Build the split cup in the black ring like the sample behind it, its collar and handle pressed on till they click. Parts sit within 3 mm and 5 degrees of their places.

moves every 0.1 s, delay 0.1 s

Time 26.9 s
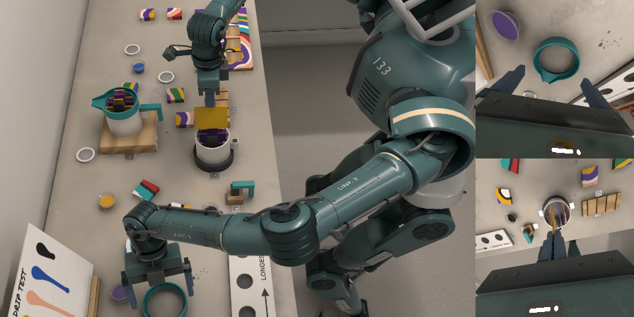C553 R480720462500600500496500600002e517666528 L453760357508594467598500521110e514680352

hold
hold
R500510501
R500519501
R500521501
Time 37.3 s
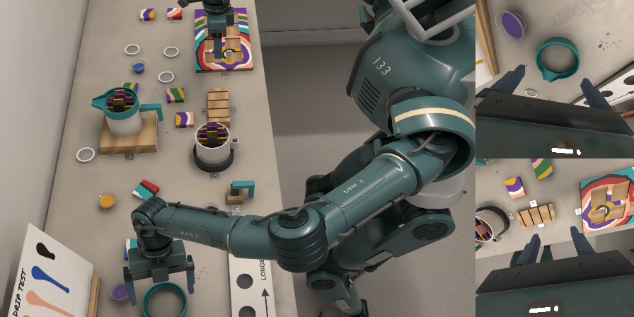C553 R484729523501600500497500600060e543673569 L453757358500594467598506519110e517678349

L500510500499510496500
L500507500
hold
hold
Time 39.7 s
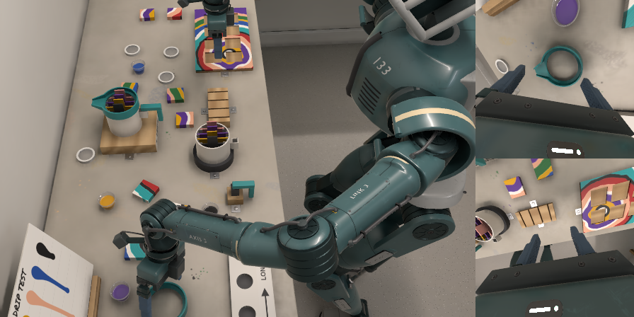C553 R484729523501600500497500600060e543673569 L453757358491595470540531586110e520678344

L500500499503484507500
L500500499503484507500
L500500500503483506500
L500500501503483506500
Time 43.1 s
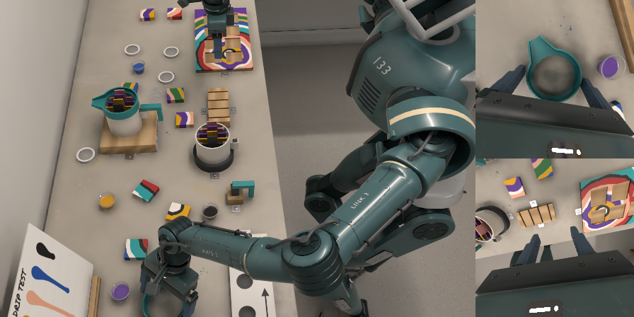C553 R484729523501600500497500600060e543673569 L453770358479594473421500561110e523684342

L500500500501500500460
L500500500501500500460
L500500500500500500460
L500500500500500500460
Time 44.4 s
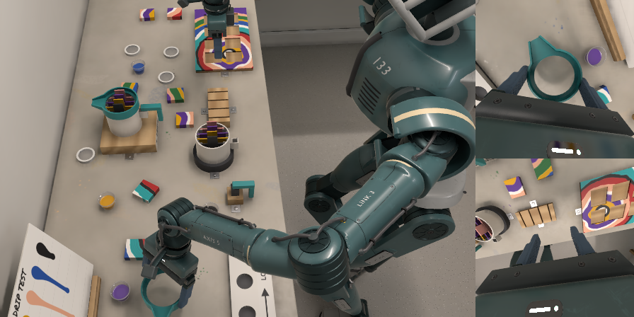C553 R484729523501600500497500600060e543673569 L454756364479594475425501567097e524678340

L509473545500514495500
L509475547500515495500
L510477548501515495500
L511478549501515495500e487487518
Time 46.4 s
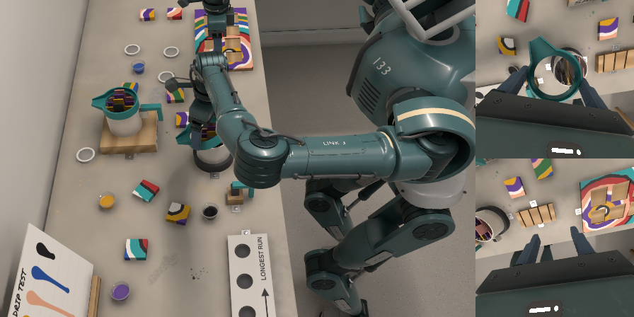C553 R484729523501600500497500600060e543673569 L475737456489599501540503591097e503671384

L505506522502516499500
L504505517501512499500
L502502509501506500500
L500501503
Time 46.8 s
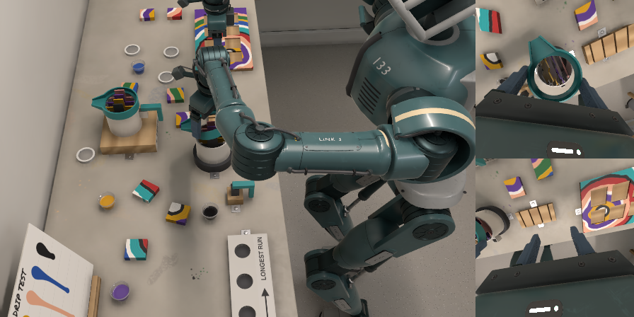C553 R484729523501600500497500600060e543673569 L477740465491599506560501580097e502674391

hold
L500500500500500500500
L500501500
L500505498500501499500e500499500
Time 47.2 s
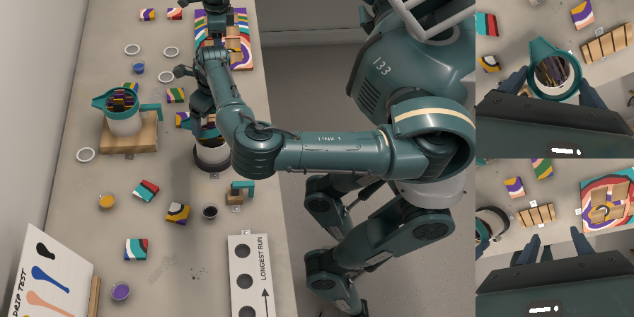C553 R484729523501600500497500600060e543673569 L477740466491599507561500579097e502674391

L499511496
L499513497
L500514499
L501510500
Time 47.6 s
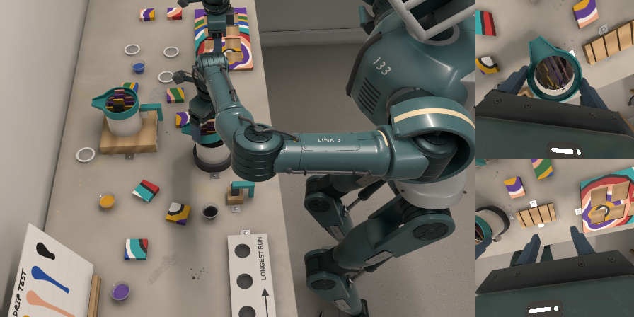C553 R484729523501600500497500600060e543673569 L477744465492599507562500579097e502676391

L502506499
L503503498500500501500
L503502497501500502500
L502501498503500504500
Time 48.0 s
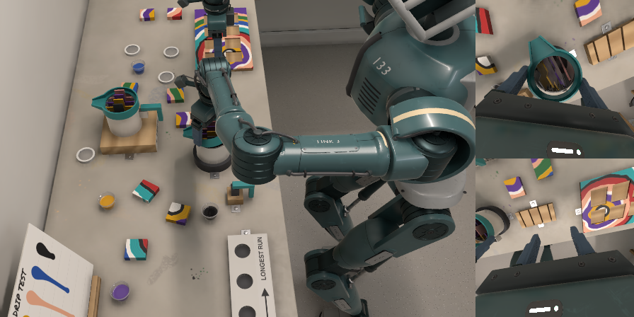C553 R484729523501600500497500600060e543673569 L478747464491599507562500578097e502677390

L502502498504500505500
L501502499505500507500
L501502500506500508500
L500503500506500508500
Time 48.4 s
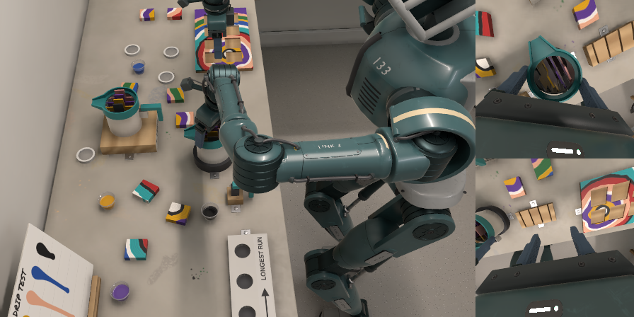C553 R484729523501600500497500600060e543673569 L478748464483598513562500578097e502677386

L500505500506500507500
L499507500504500505500
L499509501502500502500
L499510501501500501500
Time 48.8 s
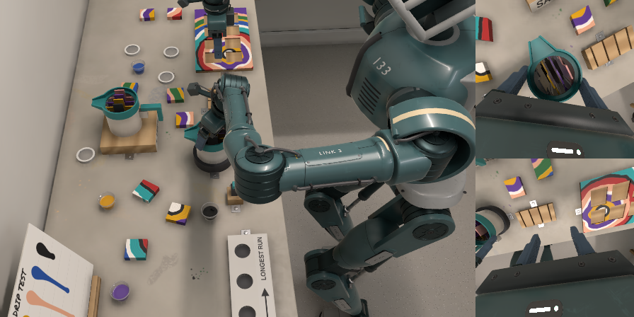C553 R484729523501600500497500600060e543673569 L478750464474594520562500578097e503679381

L500513500e499505502
L500514500e500502502
Le499505502
hold
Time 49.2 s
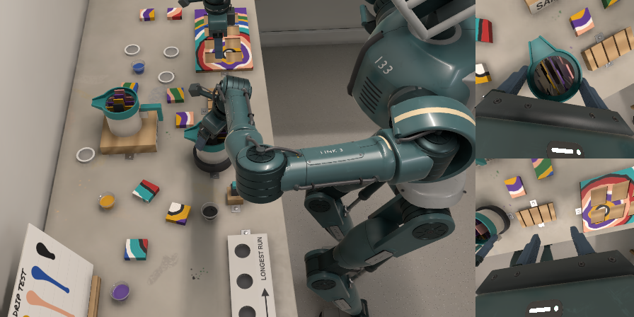C553 R484729523500600500497500600060e543672569 L478750464472594522562500578097e503678381

hold
L500507500
R498501501 L500501500499500498513
L500500500
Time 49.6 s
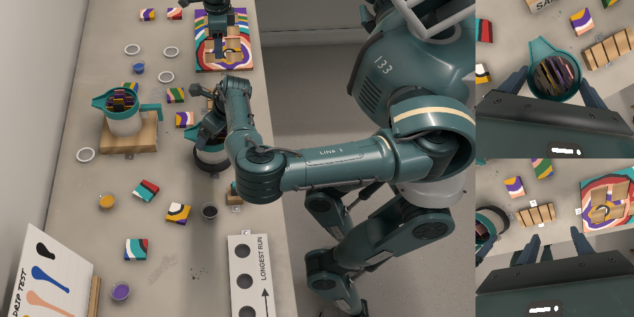C553 R484730523501600500497500600060e543672569 L478750464472594521562500578097e503679381

hold
L500499500
L500497500
L500488500
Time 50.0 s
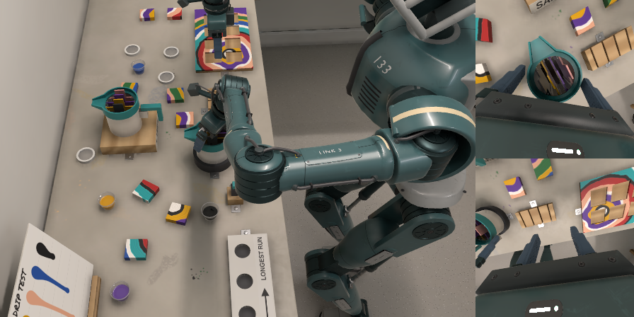C553 R484729523501600500497500600060e543672569 L478750464474594521562500578110e503679381

L500477499
L502469494500497499500
L506468489499493497500e504479492
L509479482498489495500
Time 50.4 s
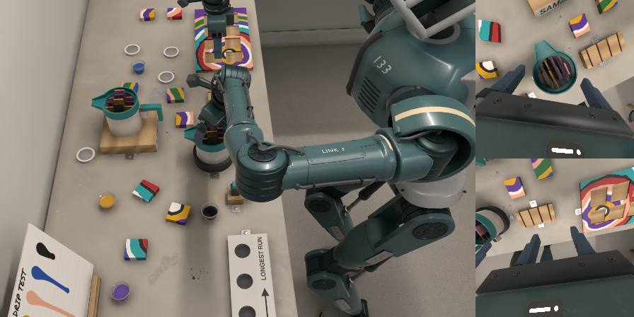C553 R483729523501600500497500600060e543672569 L478740462474595520560499580110e504675379

L512493476498486493460
L513501473498484492460
L514502473497484492460
L514502473497484492460
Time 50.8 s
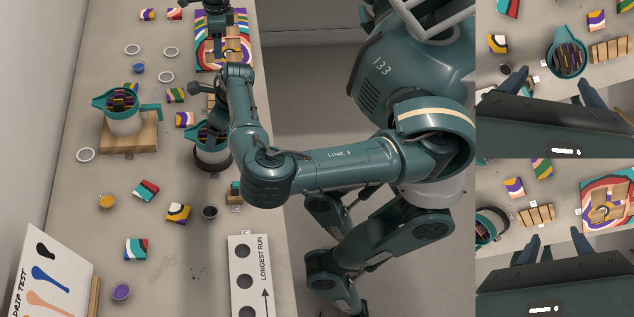C553 R483729523501600500497500600060e543673569 L483737452480597512541497591093e505670374

L514502474497484492460
L514502473498484492461
L514503473498484492500e508497483
L514505474497484492500
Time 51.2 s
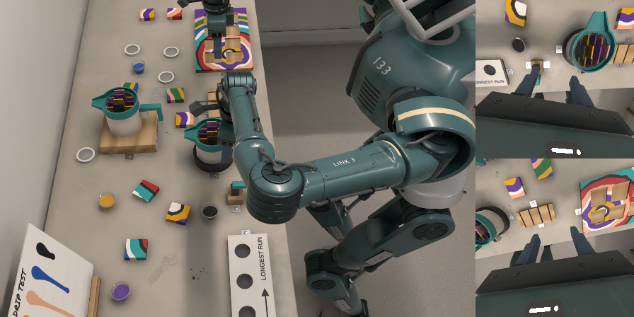C553 R483729523501600500497500600060e543673569 L489737440490599505518497598057e508670366

L513508475497484493500
L511517481498488494500
L507526487499492496500
L503531494499496498500
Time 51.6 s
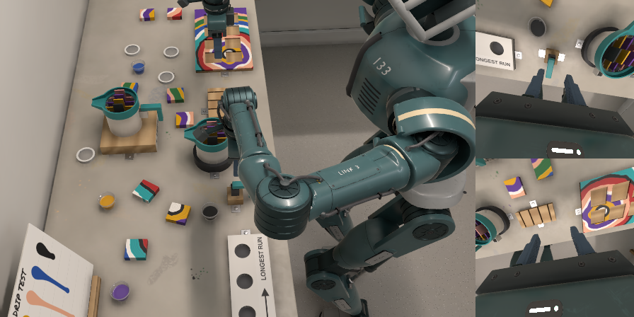C553 R484729523501600500497500600060e543673569 L494743431499600501497499600041e511671360

L501531498
L500527500
L500521500
L500512500
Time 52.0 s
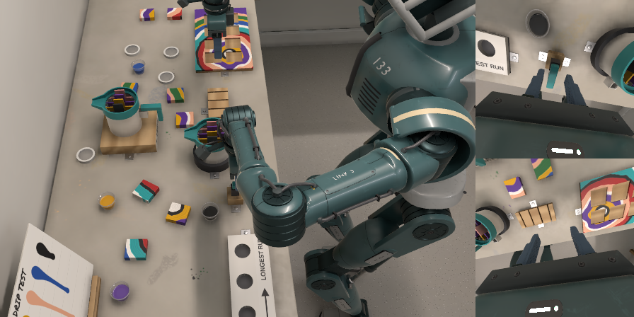C553 R483729523501600500497500600060e543673569 L495755430500600500495500600041e510678360

hold
hold
hold
L499501499500500500483
L499502498500500500460
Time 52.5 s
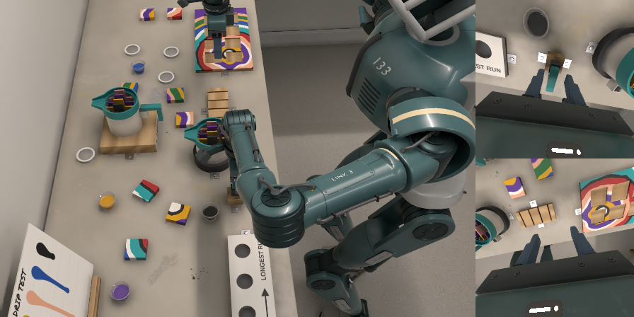C553 R483729523501600500497500600060e543673569 L495757430500600500495500600041e510680360

L499502498
hold
hold
hold
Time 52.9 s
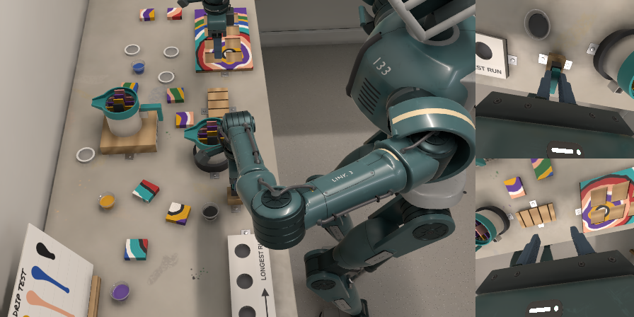C553 R484729523501600500497500600060e543673569 L494758429500600500495500600015e510680360

hold
L500498500
L500490500e501492498
L500480501e501486499
L500472508
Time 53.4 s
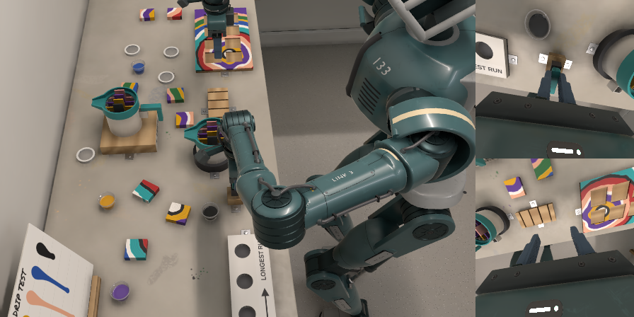C553 R483729523501600500497500600060e543673569 L494756429500600500495500600015e510679360

L500469518
L501479531500501499500
L501491542500501498500
L502498545500501498500
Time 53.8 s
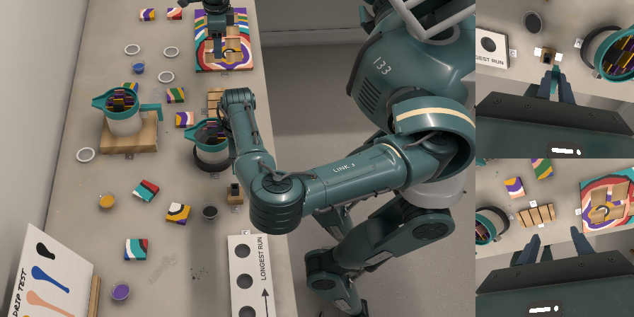C553 R484729523501600500497500600060e543673569 L495745437500600500496500600015e508673365

L501499541501501499500e489500538
L501499531
L500500520
L500500510500500499500
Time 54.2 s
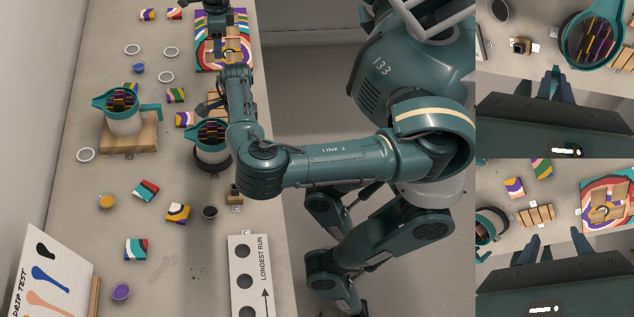C553 R484730523501600500497500600060e543673569 L495744454502600500497500600015e503674381

hold
hold
hold
hold
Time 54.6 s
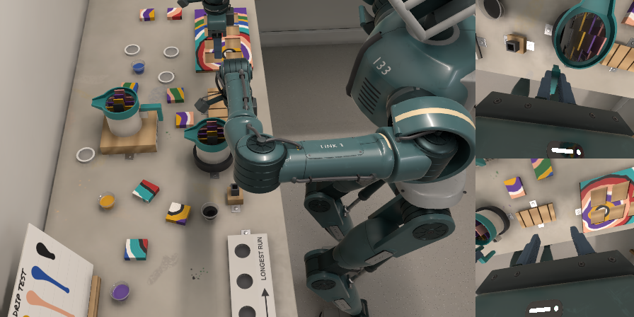C553 R483729523501600500497500600060e543673569 L495744456503600500497500600015e503674384

L499502509
L498505518
L498507520
L497507516
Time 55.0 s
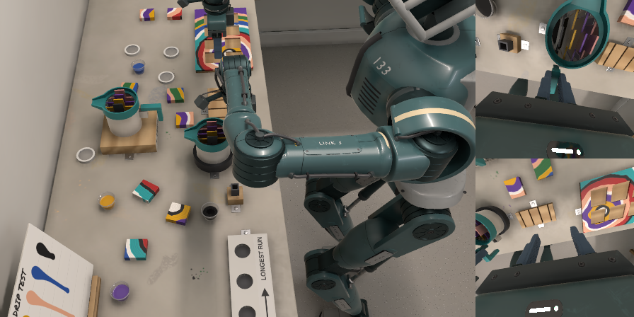C553 R483729523501600500497500600060e543673569 L495746461503600500497501600015e502675387

L498508510
L499510505
L500510501
L500510500
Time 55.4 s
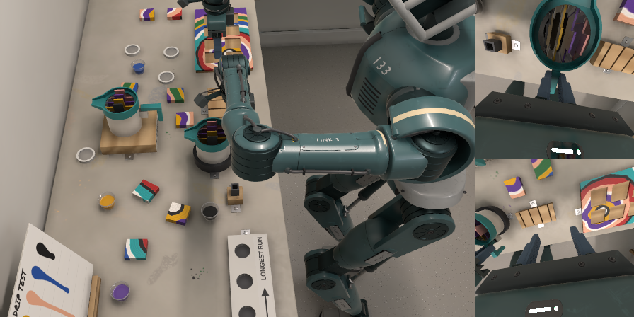C553 R483729523501600500497500600060e543673569 L494749465503600500497500600015e502678392

L500510500
L500510500
L500506500
hold
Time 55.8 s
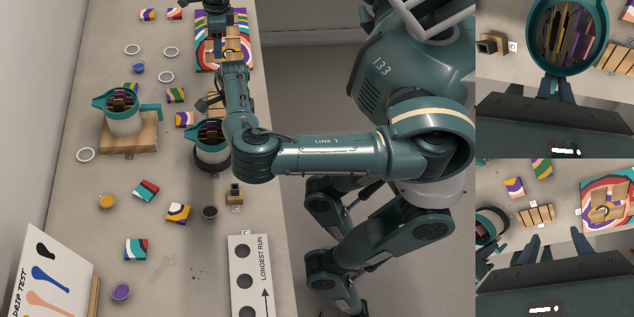C553 R483729523501600500497500600060e543673569 L494754465503600500497500600015e502680393

hold
L500505500
L500510500e500502501
L500512500
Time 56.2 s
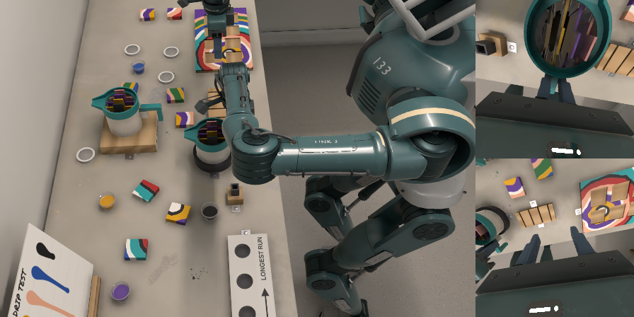C553 R484729523501600500497500600060e543673569 L494755465503600500497500600015e502681393

L500513500
L499514500
L499513500
hold
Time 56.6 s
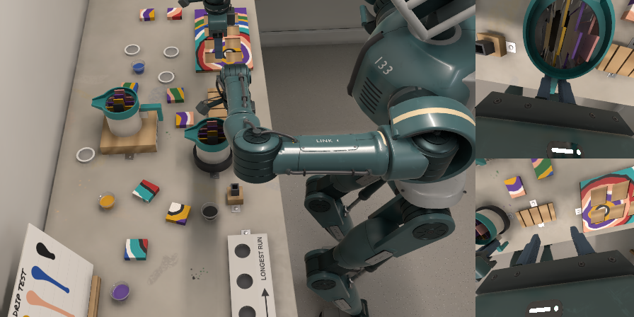C553 R484729523500600500497500600060e543673569 L495756465502600500497500600015e502681393

hold
L499506500
L499500500501500499513
L499499500
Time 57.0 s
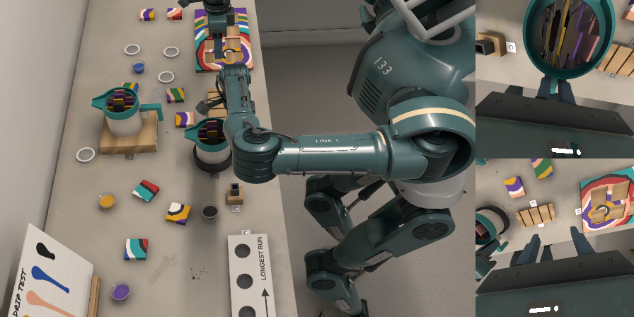C553 R484730523501600500497500600060e543673569 L495756465502600500497500600016e502681393

hold
hold
L500498500
L501490500
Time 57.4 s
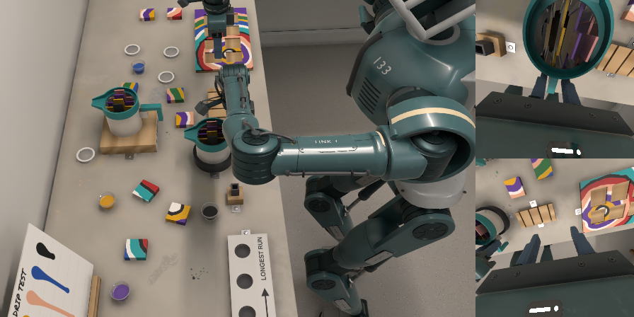C553 R484729523501600500497500600060e543673569 L494755465503600501497500600028e502681393

L502480499
L502469496
L501462491500500500532e502478490
L498466478e504479479
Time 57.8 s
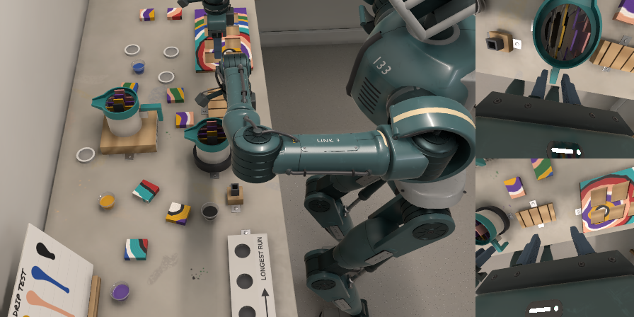C553 R483729523501600500497500600060e543673569 L495745464503600501497499600028e502677391

L495475465e507483466
L493481457
L492483456499500500500
L492485459
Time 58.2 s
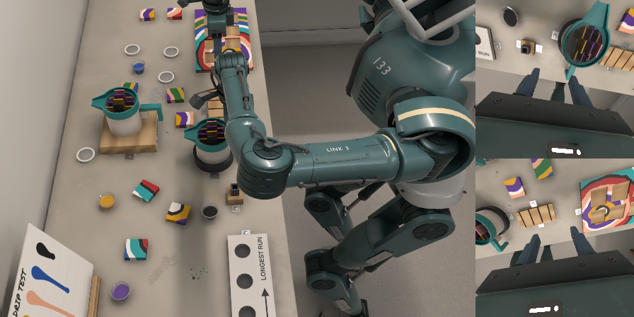C553 R483729523501600500497500600060e543673569 L493734448503600501497499600060e505669378

L493487463
L495490472
L496494481
L498497491
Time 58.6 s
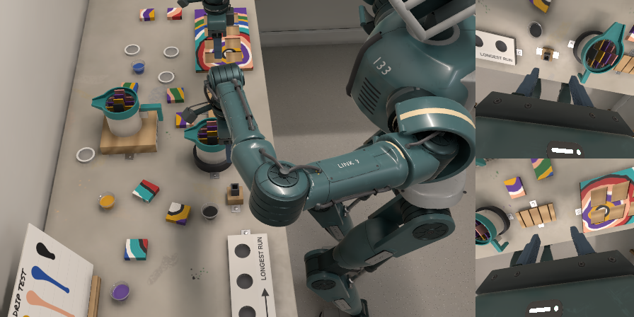C553 R484729523501600500497500600060e543673569 L490729434503600500497500600060e509668364

hold
hold
hold
hold
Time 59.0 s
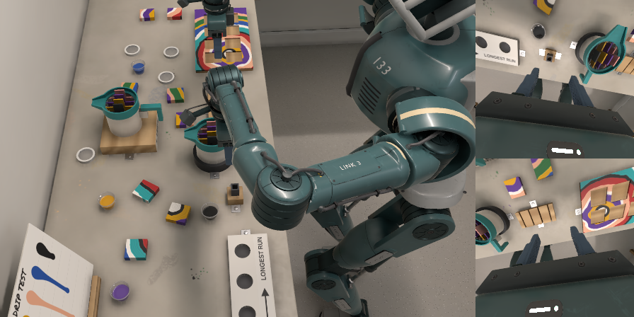C553 R484729523501600500497500600060e543673569 L490729433503600500497500600060e510668362

hold
hold
hold
hold
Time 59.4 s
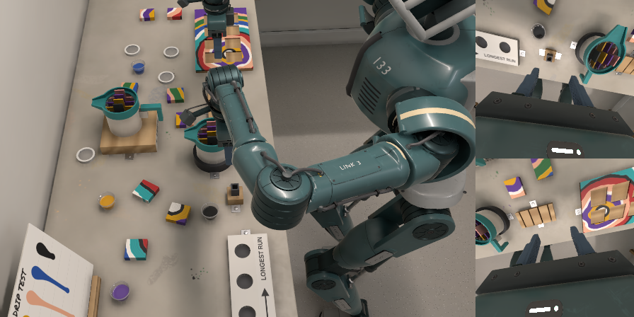C553 R484729523501600500497500600060e543673569 L490729433503600500497500600060e510668362

done
